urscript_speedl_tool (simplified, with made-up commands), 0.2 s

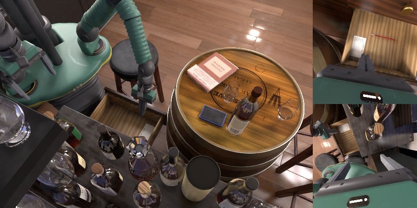R -422 626 455, 0 100 0, -53 0 -85, 110. L -111 1025 552, -15 94 -31, -90 1 45, 3. Base. Camera 1172, -3 86 50, 100 4 0

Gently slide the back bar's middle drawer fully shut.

right: speedl(in_tool([0.000, 0.002, 0.000, 0.00, 0.00, 0.00]), a=5)
right: rq_move(0)
left: speedl(in_tool([-0.122, 0.105, -0.104, 0.03, 0.22, 0.00]), a=5)
left: rq_move(240)
set_base([0.000, 0.000, 0.00])
